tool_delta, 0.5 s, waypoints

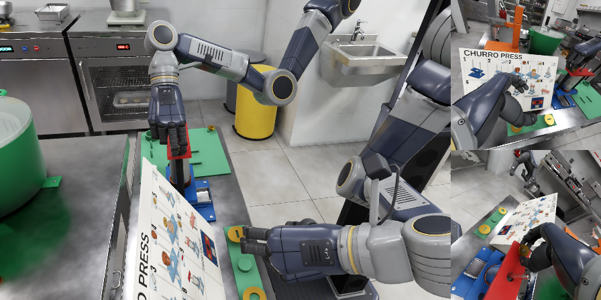R -96 392 551, 0 100 1, 21 1 -98, 20, tips 11 29 124, 24 64 125, 6 64 125, -10 40 64, -21 39 58. L 90 392 315, -20 67 72, 96 0 27, 59, tips 15 -9 124, 23 -84 125, 6 -84 125, -10 -41 66, -21 -39 60. Base. Camera 643, 2 59 81, 100 -4 0

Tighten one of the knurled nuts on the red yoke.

R498500500500499559480t512533487i497483494m499484494r500500496l500501496 L500500500500500500499t500501500i500500500m500499500r500500500l500500500 B500500500
